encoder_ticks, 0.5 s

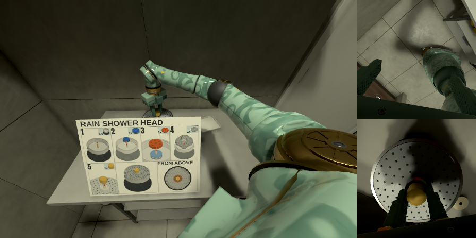R joints 82 38 -69 69 -145 118 166, 589 -303 136, 0 1 -100, 3 -100 -1, 29. L joints 15 138 -3 118 162 -89 43, 344 386 351, 0 0 -100, 0 -100 0, 110. Torso joints 323. Base. Head -41 42. Camera 135 -55 546, 56 -49 -67, -66 -75 0
2982,2483,1264,2836,399,3393,3942,29,2218,3616,2019,3394,3895,1035,2543,110,323,0,0,2048,1581,2526

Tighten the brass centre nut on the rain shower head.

2983,2483,1263,2835,399,3394,3941,50,2218,3616,2019,3394,3895,1035,2543,110,323,0,0,2048,1581,2526
